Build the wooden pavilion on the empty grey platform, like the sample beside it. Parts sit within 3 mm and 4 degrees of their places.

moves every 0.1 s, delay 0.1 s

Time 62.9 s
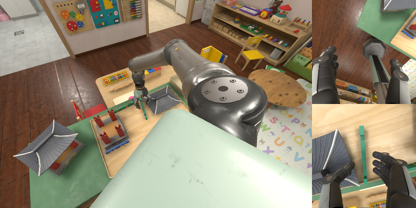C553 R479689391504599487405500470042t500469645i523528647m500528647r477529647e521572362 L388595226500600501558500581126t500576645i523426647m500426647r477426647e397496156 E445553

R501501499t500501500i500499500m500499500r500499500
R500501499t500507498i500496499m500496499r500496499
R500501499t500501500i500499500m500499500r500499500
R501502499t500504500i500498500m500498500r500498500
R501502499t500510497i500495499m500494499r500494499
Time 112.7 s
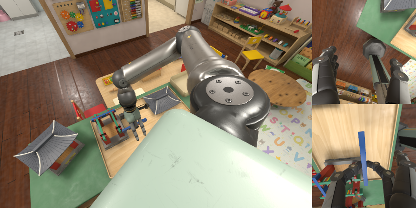C553 R467664337502600497550496413006t500488644i523579645m500511646r477589640e530562365 L388595226500600501558500581126t500576645i523426647m500426647r477426647e397495156 E445553

R440491488
R448495489
R461499491
R475503494
R486504497
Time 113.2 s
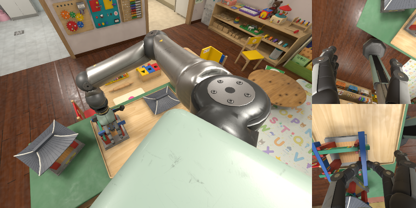C553 R440662333503600496549495413006t500488644i523579645m500511646r477589640e502563360 L388595226500600501558500581126t500576645i523426647m500426647r477426647e398495156 E445553

R494504499
R498503500
R500502500
hold
hold
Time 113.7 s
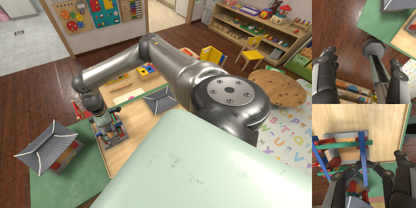C553 R436664332502600496550495413006t500488644i523579645m500511646r477589640e498564358 L388595226500600501558500581126t500576645i523426647m500426647r477426647e398496156 E445553

hold
R501501500
R501503500
R501505500
R501505500
R501505500
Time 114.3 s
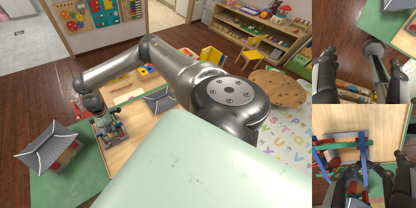C553 R436666332502600496549495413006t500488644i523579645m500511646r477589640e497565358 L388595226500600501558500581126t500576645i523426647m500426647r477426647e398496156 E445553

R501504500
R501504499
R501504499
R501505500
R501504500
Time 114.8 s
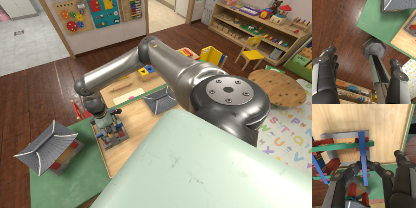C553 R436668332502600496550495413006t500488644i523579645m500511646r477589640e497567358 L388595226500600501558500581126t500576645i523426647m500426647r477426647e398496156 E445553

R501504500
R501504500
R501504500
R501504499
R501505499
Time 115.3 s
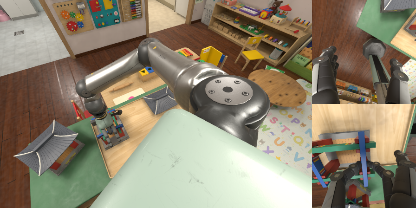C553 R436671333502600496550495413006t500488644i523579645m500511646r477589640e497568357 L388595226500600501558500581126t500576645i523426647m500426647r477426647e398496156 E445553

R501505500
R501504500
R501503500
hold
R501501499
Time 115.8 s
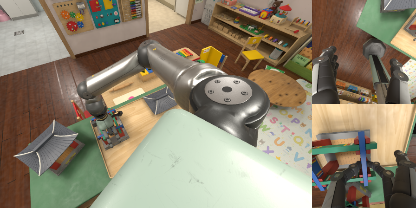C553 R436673333502600496550495413006t500488644i523579645m500511646r477589640e496569357 L388595226500600501558500581126t500576645i523426647m500426647r477426647e398496156 E445553

hold
hold
R501499500
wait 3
Rt500513494i500499500m500477488
Rt500505498m500491496
Rt500499500i500501500m500500501
Ri500501500m500501500
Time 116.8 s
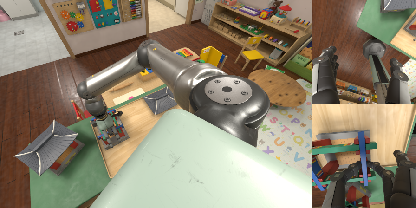C553 R436673333502600496550495413008t500487644i523578645m500512647r477589640e496569357 L388595226500600501558500581126t500576645i523426647m500426647r477426647e398496156 E445553

Rt500499500
Rm500500499
R501500499t500498500m500502500
Rt500493500i500506497m500507500r500504497
Rt500487500i500513492m500511500r500507495
Ri500517489m500510499r500507495
Rt500493500i500516489r500508494
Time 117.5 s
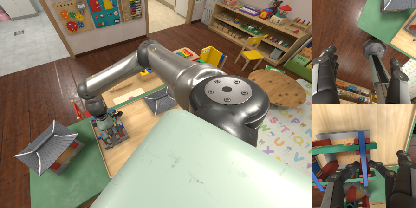C553 R436674332502600496550495413024t500478645i523586641m500520647r477593637e496570357 L388595226500600501558500581126t500576645i523426647m500426647r477426647e398496156 E445553

Ri500511492m500503500
Ri500508494r500505496
R501499500r500504496
R501498500r500504497
Ri500501499r500503497
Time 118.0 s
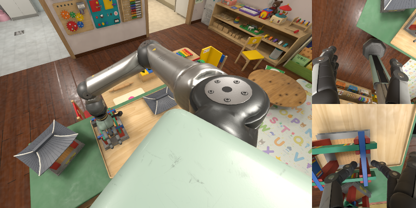C553 R436674332502600496550495413034t500474645i523602630m500525647r477600632e496570357 L388595226500600501558500581126t500576645i523426647m500426647r477426647e398496156 E445553

R501498500
R501496500
R501493500
R505487504
R511483509
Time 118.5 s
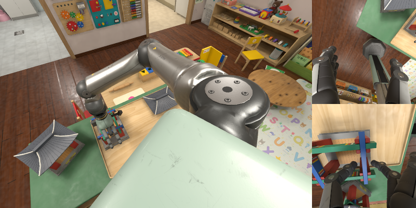C553 R437671333502600496550495413034t500474645i523602629m500525647r477603629e497569357 L388595226500600501558500581126t500576645i523426647m500426647r477426647e398496156 E445553

R524486522
R537493536
R544499543501500500500
R544502543
R544504543
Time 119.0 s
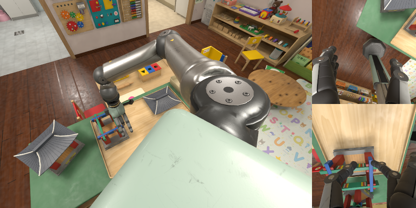C553 R453667349502600497550496413034t500474645i523602629m500525647r477603629e513564363 L388595226500600501558500581126t500576645i523426647m500426647r477426647e397496156 E445553

R543504543500500501500e542492505
R543505543501500501500e539491503
R542505542501500501500
R543506542
R543506542501500501500
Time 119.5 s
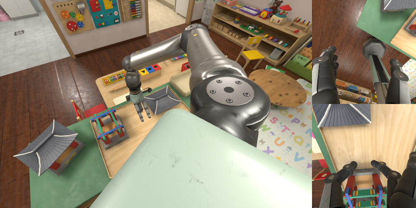C553 R476670372501600498550497413034t500474645i523602629m500525647r477603629e536560365 L388595226500600501558500581126t500576645i523426647m500426647r477426647e397496156 E445553

R543507542
R542507542
R542508542501500500500
R542509541
R538508537501500501500
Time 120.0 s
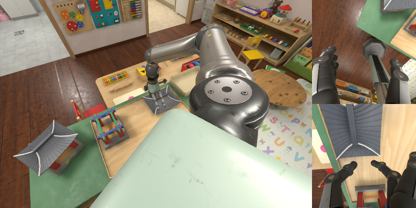C553 R500674394501600498550498413034t500474645i523602629m500525647r477603629e549559363 L388595226500600501558500581126t500576645i523426647m500426647r477426647e397495156 E445553

R533508532
R524507523e497502500
R516506514501500500500e495501501
R506503506
R502500501
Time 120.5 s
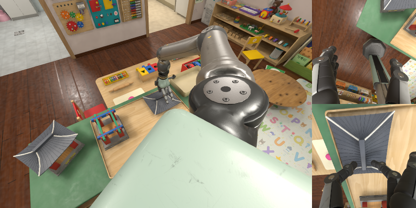C553 R513679408500600499550499413034t500474645i523602629m500525647r477603629e551561362 L388595226500600501558500581126t500576645i523426647m500426647r477426647e397496156 E445553

R500499499501500500500
hold
hold
R501504499
R501510499501501500500
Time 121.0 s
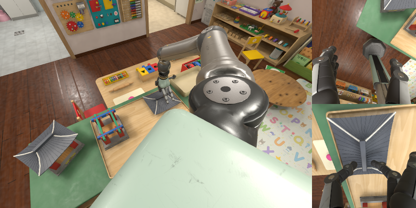C553 R514679408500600500550500413034t500474645i523602629m500525647r477603629e551561363 L388595226500600501558500581126t500576645i523426647m500426647r477426647e397496156 E445553

R500516499
R500518499
R501516499
R500510498500500500500
R500504498
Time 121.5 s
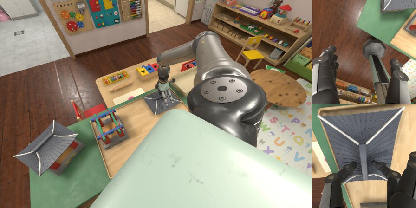C553 R514688408500600500549500413034t500474645i523602629m500525647r477603629e547565363 L388595226500600501558500581126t500576645i523426647m500426647r477426647e397496156 E445553

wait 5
R500499498
hold
hold
Rt500501500m500499500
Rt500504500m500495500
hold
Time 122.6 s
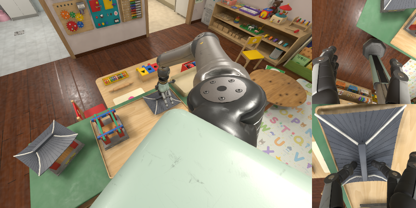C553 R514689408500600500549500413033t500474645i523602629m500525647r477603629e546566363 L388595226500600501558500581126t500576645i523426647m500426647r477426647e397496156 E445553

R500498499t500504500m500495500
Rt500504500m500495500
Rt500504500m500495500
Rt500504500m500495500
Rt500504500m500495500
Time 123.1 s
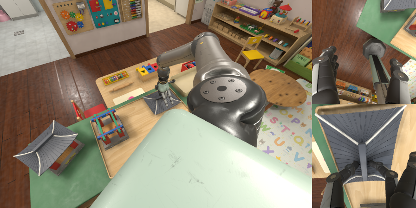C553 R514689408500600500549500413021t500479645i523602629m500518647r477603629e546566363 L388595226500600501558500581126t500576645i523426647m500426647r477426647e397496156 E445553

Rt500504500m500495500
Rt500504500m500495500
Rt500502501m500499500
Rt500508497i500498502m500486494r500498502
Rt500518492i500494505m500472485r500494505
Rt500525486m500462475
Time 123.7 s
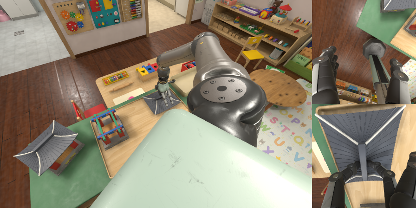C553 R513688408500600500549500413013t500483645i523602629m500513647r477603629e546566363 L388595226500600501558500581126t500576645i523426647m500426647r477426647e397496156 E445553

Ri500494505m500463476r500494505
R500494498t500526486i500494505m500463476r500494505
R500488498i500493505r500494505
R498478497500499500500t500524487i500493505r500493505
R494470494500497500500r500493504
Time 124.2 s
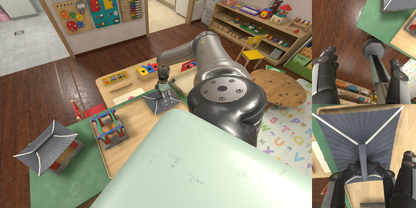C554 R514687408500600500549500413009t500485644i523594637m500512646r477594636e547565362 L388595226500600501558500581126t500576645i523426647m500426647r477426647e397495156 E445553

R485465487501492500500i500494503
R475465480500487500500i500495503r500495503
R469468476500483500500i500495503r500493504
R467472474500482500500i500495503r500493504
R466475473500482500500
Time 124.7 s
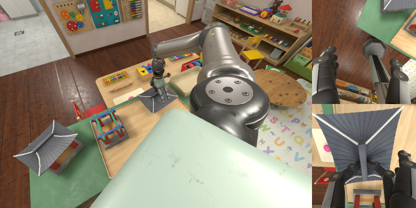C553 R504671401500600500564500423009t500485644i523585642m500512646r477585642e552558363 L388595226500600501558500581126t500576645i523426647m500426647r477426647e397496156 E445553

R465478472500481500500i500498501
R465480471500481500500e483494504
R464480472500481500500e480493504
R465481472499481500500e477495504
R464482471499480500500e473496504
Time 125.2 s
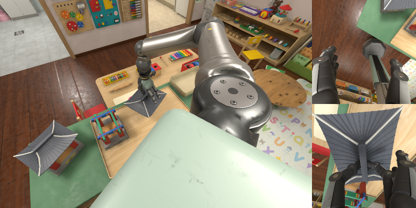C553 R484660387500600501587500450009t500485644i523582644m500512646r477580644e546554364 L388595226500600501558500581126t500576645i523426647m500426647r477426647e397495156 E445553

R464484471500481500500e471496503
R464485471500481500500e470496502
R464486471500480500500e467494501
R464487470500480501500
R463487470500480501500
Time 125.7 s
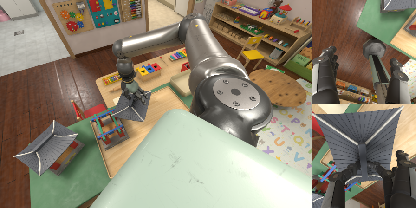C553 R465652372500600500599500485009t500485644i523582644m500512646r477580644e531552366 L388595226500600501558500581126t500576645i523426647m500426647r477426647e397496156 E445553

R464489470500480500500
R462490470500480500500
R462493470500480500500e456491492
R462496470500479500500e454488490
R465498472500480500500e458493488
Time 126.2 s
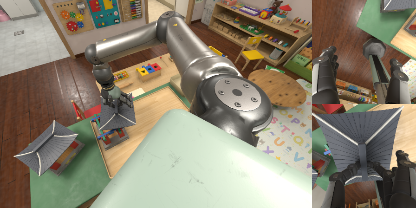C553 R444648357500600500597500523009t500485644i523582644m500512646r477580644e511549364 L388595226500600501558500581126t500576645i523426647m500426647r477426647e397496156 E445553

R470503476500484501500e465499487
R477508481500488501500
R488509489500492500500
R495508494500496500500
R499505498
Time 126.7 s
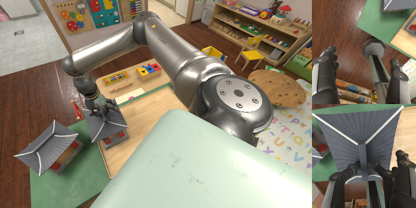C553 R429651346500600500588499548009t500485644i523582644m500512646r477580644e494549359 L388595226500600501558500581126t500576645i523426647m500426647r477426647e398496156 E445553

R500502499
R501500499500500501500
R501499499
hold
hold
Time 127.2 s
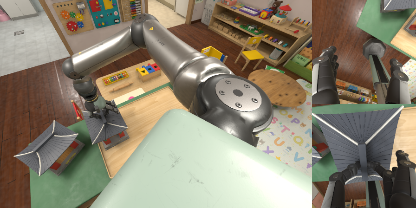C553 R428653346500600500587500549009t500485644i523582644m500512646r477580644e494550358 L388595226500600501558500581126t500576645i523426647m500426647r477426647e398496156 E445553

hold
hold
R502499500
hold
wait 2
R501499500500500499500
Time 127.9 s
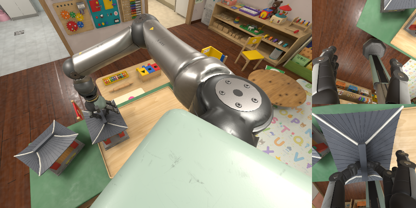C553 R428653346500600500587500549009t500485644i523582644m500512646r477580644e494550358 L388595226500600501558500581126t500576645i523426647m500426647r477426647e398496156 E445553

R501502500501499498500
R501504499501499497500
R502504499502500497500
R502504500
R502503500501500499500
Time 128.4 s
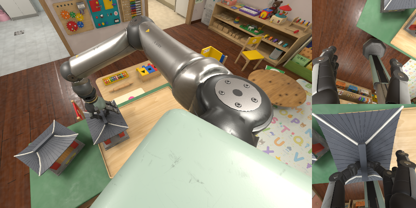C553 R429656346504600502587495550009t500485644i523582644m500512646r477580644e491551357 L388595226500600501558500581126t500576645i523426647m500426647r477426647e398496156 E445553

R501503500
R501502499
R501502499
R501502499
R501503500
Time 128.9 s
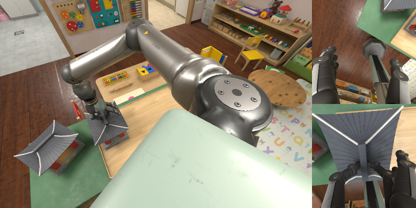C553 R429658346505600503587495550009t500485644i523582644m500512646r477580644e489552356 L388595226500600501558500581126t500576645i523426647m500426647r477426647e398496156 E445553

R501503500
R501502499
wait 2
R501500499t500521490i500499500m500468482r500499500
Rt500509496m500485494
Rt500499500i500501500m500499500r500501500
R502499499i500501500m500501500r500501500
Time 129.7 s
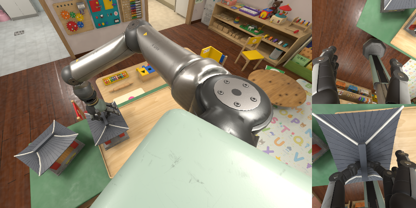C553 R428659346505600503587495550010t500485644i523581644m500513646r477579645e489553356 L388595226500600501558500581126t500576645i523426647m500426647r477426647e397496156 E445553

Rt500499500
R501498500
R501496500t500498500m500501500
R501491500t500494500i500505497m500507500r500505497
R502481499t500488500i500510494m500512499r500512493
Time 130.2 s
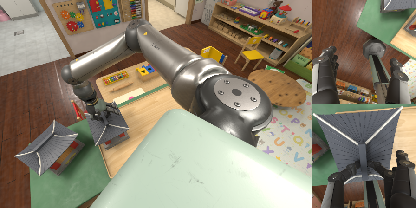C553 R429658346505600503587495550015t500482644i523582644m500515647r477581644e489553356 L388595226500600501558500581126t500576645i523426647m500426647r477426647e398496156 E445553

R504469498t500486501i500515490m500514500r500513492e503478502 Le499501503
R510455495t500486500i500514490m500513500r500513491e508461503
R517448491i500511491m500509500r500510493e513456503
R525455485t500495500r500509493e518464504
R531472481i500504497m500503500r500506495e518473503
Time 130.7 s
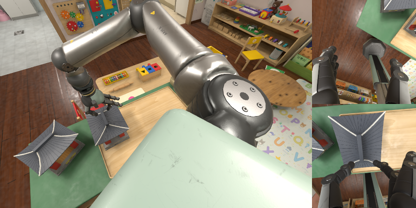C553 R433638343504600503587495550047t500466645i523599632m500531646r477597634e494538358 L388595226500600501558500581126t500576645i523426647m500426647r477426647e398496156 E445553

R528485483i500504496r500504497e514483502
R520494489e510492502
R510498495i500502498r500502498
hold
hold
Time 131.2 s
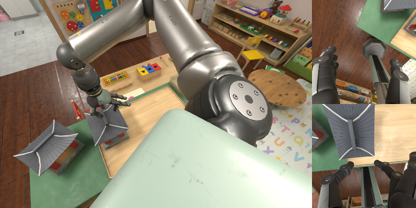C553 R443632337504600502587495550050t500465645i523603629m500533646r477602630e502529359 L388595226500600501558500581126t500576645i523426647m500426647r477426647e397496156 E445553

R501500499
hold
hold
hold
hold
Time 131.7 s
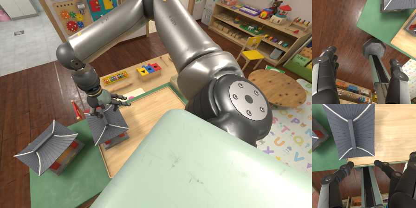C553 R443632337504600502587495550050t500465645i523603629m500533646r477603629e502529359 L388595226500600501558500581126t500576645i523426647m500426647r477426647e397496156 E445553

hold
hold
hold
hold
hold
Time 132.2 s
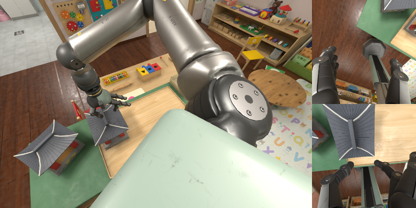C553 R443632337504600502587495550050t500465645i523603629m500533646r477603629e502529359 L388595226500600501558500581126t500576645i523426647m500426647r477426647e398496156 E445553

done
